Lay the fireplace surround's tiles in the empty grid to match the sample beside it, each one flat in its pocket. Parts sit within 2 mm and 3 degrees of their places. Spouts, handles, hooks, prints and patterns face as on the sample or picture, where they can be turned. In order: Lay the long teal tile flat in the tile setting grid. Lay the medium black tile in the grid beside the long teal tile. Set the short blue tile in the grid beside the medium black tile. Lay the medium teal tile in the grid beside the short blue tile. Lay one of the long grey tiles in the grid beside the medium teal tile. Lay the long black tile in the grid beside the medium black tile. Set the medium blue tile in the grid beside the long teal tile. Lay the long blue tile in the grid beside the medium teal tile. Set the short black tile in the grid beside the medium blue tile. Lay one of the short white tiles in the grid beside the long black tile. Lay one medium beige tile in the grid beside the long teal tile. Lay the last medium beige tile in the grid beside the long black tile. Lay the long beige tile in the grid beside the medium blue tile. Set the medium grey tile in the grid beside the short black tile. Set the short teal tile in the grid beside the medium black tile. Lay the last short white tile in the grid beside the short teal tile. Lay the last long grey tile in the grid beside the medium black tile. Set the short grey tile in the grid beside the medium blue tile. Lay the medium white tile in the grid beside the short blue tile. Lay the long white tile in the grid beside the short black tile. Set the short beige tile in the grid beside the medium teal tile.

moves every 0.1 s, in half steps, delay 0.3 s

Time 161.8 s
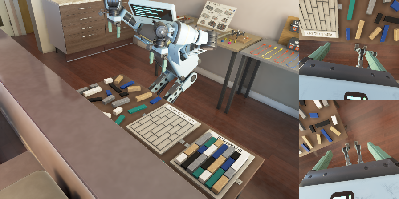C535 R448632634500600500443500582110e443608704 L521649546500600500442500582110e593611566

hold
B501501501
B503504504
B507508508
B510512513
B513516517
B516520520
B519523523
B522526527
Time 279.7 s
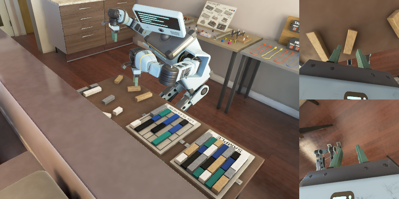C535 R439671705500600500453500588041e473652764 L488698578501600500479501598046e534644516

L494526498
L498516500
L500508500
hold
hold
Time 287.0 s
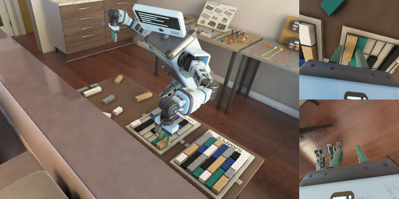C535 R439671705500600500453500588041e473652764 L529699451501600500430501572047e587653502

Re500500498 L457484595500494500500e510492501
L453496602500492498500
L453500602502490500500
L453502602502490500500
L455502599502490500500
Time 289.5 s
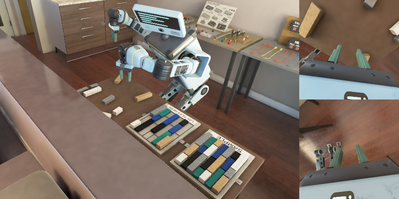C535 R439671705500600500453500588041e473652764 L470691581501600499407501536047e526640524

L464512581500496500500e455498571
L470518562e468506554
L483522537
L491524517
L496518506
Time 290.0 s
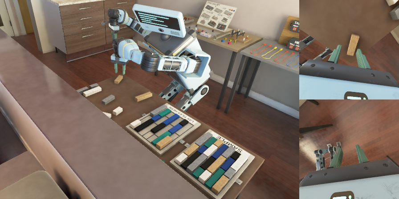C535 R439671705500600500453500588041e473652764 L459693606501600499405501530047e509640545

L498512502
hold
hold
hold
hold
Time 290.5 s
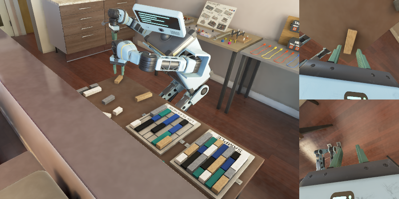C535 R439671705500600500453500588041e473652764 L457698609501600499405501530047e506642550

hold
L500512494
L499524488
L497534488
L497534490
L498526494
L500516498
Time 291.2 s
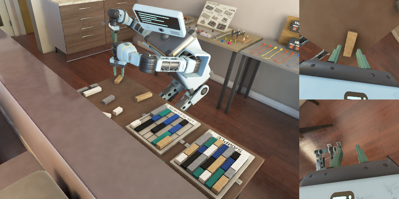C535 R439671705500600500453500588041e473652764 L457701608501600499405501530047e506644549

L500508500
hold
hold
L500500500500500500474
hold
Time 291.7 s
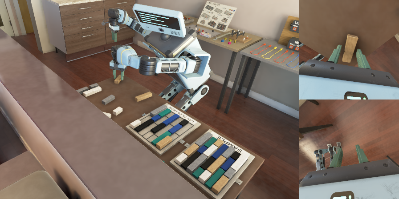C535 R439671705500600500453500588041e473652764 L457707607501600499405501530047e506647548

hold
hold
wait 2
L500480500500500500492
L502458498
Re502500500 L509434483e515460487
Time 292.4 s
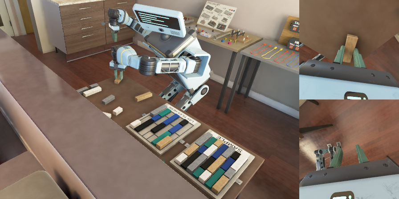C535 R439671705500600500453500588041e473652764 L457707607501600499405501530027e506647548

L518424465500504500500e526452472
L529438436500508500500
L540464411502510500500
L545484399502512500500
L545496399500514500500
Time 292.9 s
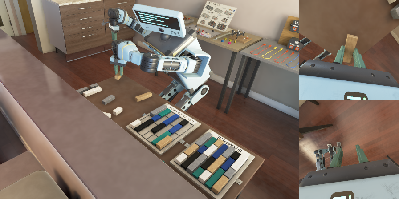C535 R439671705500600499453500588041e473652764 L459694603500600499405501531027e509640545

L545500401498516498500e569506429
L545500401500516498500e573506435
L545500399500514500500e578510438
L547500398500514500500e580512444
L545498399498514500500e579510452
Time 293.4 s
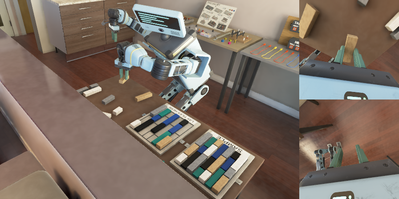C535 R439671705500600499453500588041e473652764 L470689577500600500410500543027e526640524

L545500399498514498500e579512458
L545500399500514498500e580514464
L547500396500514500500e578514470
L547498398500514500500e578516474
L545498399500516500500e575512481
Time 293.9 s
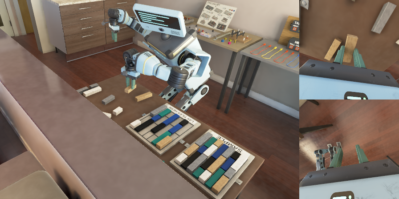C535 R439671705500600499453500588041e473651764 L482689549500600499416500555027e548643509

L545500401500516498500e567514485
L545500399498514498500e563514489
L545502399498512500500e560508494
L543504405500510500500
L536510419500506500500
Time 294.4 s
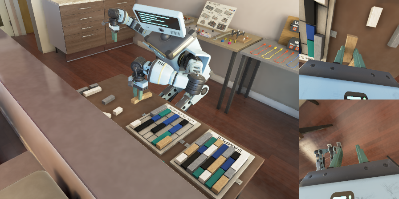C535 R439671705500600500453500588041e473651764 L495689521501600500425500566027e569647503

L528516438500504500500
L516520465
L505522486
L502518498
L500512500
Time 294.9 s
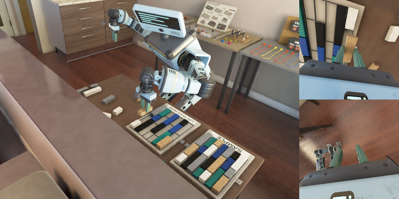C535 R439671705500600500453500588041e473652764 L505692498501600501430500572027e581651502

hold
hold
hold
hold
hold
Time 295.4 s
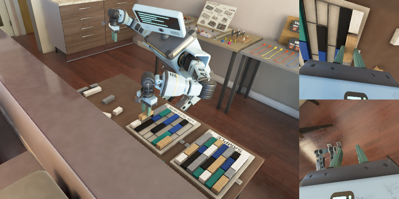C535 R439671705500600500453500588041e473652764 L506696496501600500431500572027e582652501

L500508502
L500520502
L500524500
L500522500
L500516500
L500514500
L500512500
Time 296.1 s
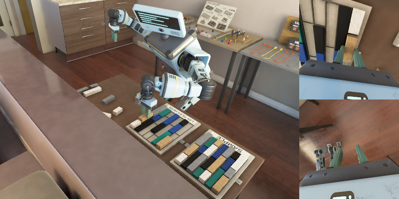C535 R439671705500600500453500588041e473652764 L506700496501600500431500572027e583653501

L500510500
hold
L500504502
hold
hold
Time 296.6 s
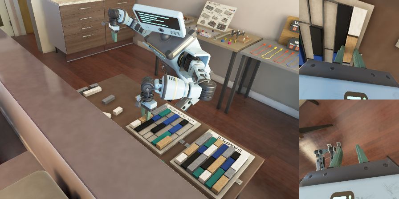C535 R439671705500600500453500588041e473652764 L506703496500600500431500572027e583654501

L500502500500500500513
hold
L500500500
hold
L500496500
hold
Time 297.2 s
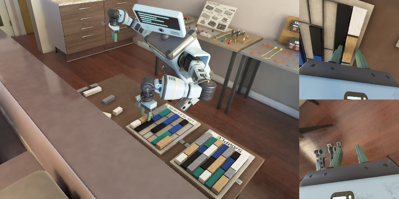C535 R439671705500600500453500588041e473652764 L506703496500600499431501572040e583655501

hold
hold
L500482500
L500464504500500500506
L500450530500502500500e496480500
L500450560e494480500
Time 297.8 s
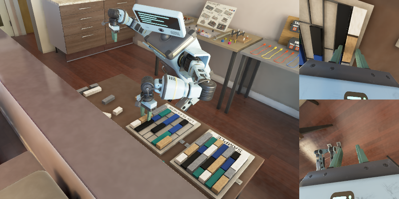C535 R439671705500600500453500588041e473652764 L506703496500600500430501572040e583654501

L500466584500504498500e490484503
L499486600500508498500e488492501
L500494606500508500500e482492501
L500498608502506500500e474490502
L500500608502506500500
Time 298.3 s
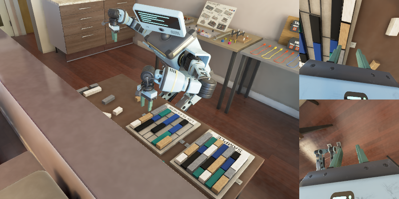C535 R439671705500600500453500588041e473651764 L506692507501600499432501573046e582650502

L500502608502508500500
L500504608502508500500
L500508604500506500500
L498514584500504500500e452488507
L498520562502504500500
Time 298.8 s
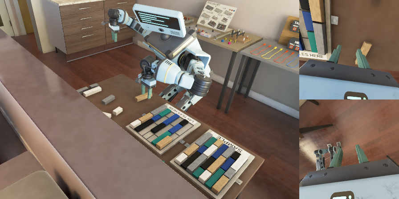C535 R439671705500600500453500588041e473651764 L506691537501600499437501578046e574648502

L501522536
L501520516
L498516506
L498510502
L500506500
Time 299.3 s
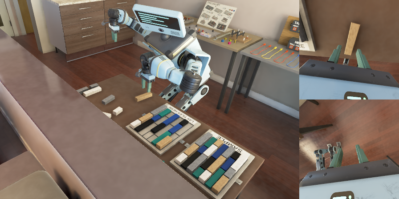C535 R439671705500600500453500588041e473652764 L506695557501600499440501580046e562646504

hold
hold
hold
hold
L494510494
